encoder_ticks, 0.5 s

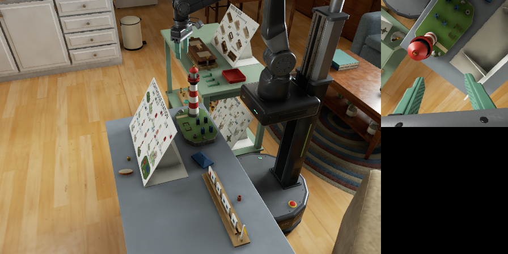R joints 10 20 90 0 70 -145, 466 -141 1138, 0 0 -100, 71 70 0, 58. Torso joints 530. Base. Camera 814 1058 1739, -24 -74 -63, -95 31 -1
2166,2279,3067,2049,2843,398,58,530,0,0,2048

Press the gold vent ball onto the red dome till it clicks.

2091,2443,2925,2049,2820,478,29,530,0,0,2048
